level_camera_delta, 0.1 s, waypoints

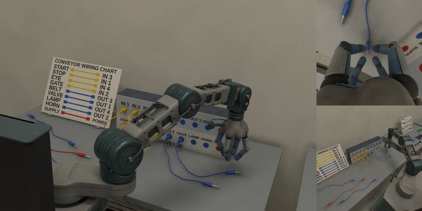R 323 734 1293, 0 100 0, 55 0 84, 33, tips 0 -27 157, 26 0 157, 0 26 157, -26 0 157. Base. Camera 1625, 2 38 92, 100 -5 0

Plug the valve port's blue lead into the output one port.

R512508497500503500501t500500500i500500500m500500500r500500500 B500500500
